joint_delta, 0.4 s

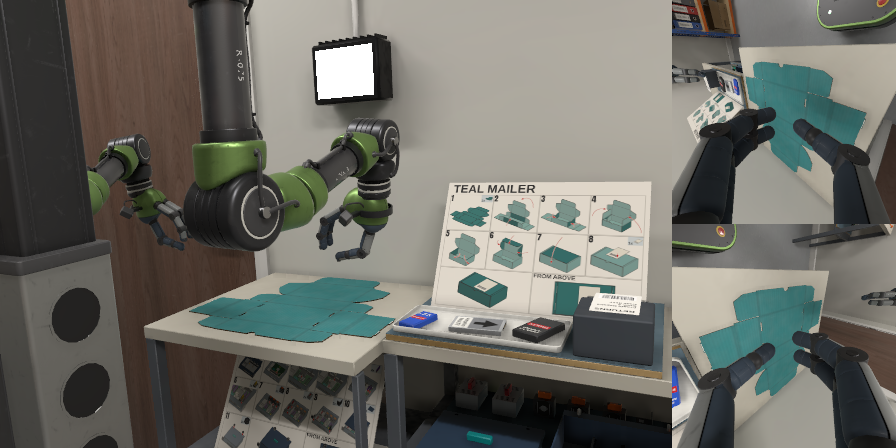R joints 7 -9 118 6 -102 -96, 425 -152 193, 10 71 -70, -10 71 70, 19, tips 0 -18 145, 12 18 147, -12 18 147. L joints 24 -4 114 8 -104 -112, 425 254 192, 10 -71 -70, 10 71 -70, 19, tips 0 19 145, 12 -17 146, -12 -17 146. Torso joints 816. Base. Camera -515 -710 418, 85 50 -16, 50 -87 -6

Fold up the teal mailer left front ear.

R500500499500502500501t500500500i500501500m500501500 L500499498500503500501t500500500i500500499m500500499 T486 B500500500
